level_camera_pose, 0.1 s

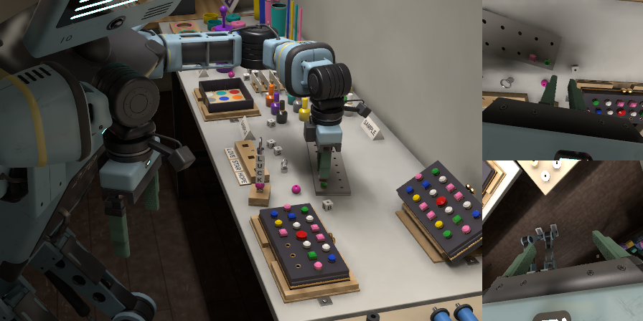R -153 567 805, 0 100 0, -23 0 -97, 110. L 178 742 1260, 0 100 0, 7 0 -100, 22. Base. Camera 827, 0 50 87, 100 0 0
R462642451500600500477500403110 L545686565500600500507500400022 B500500500

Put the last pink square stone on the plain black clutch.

L547690577500600500502500400022
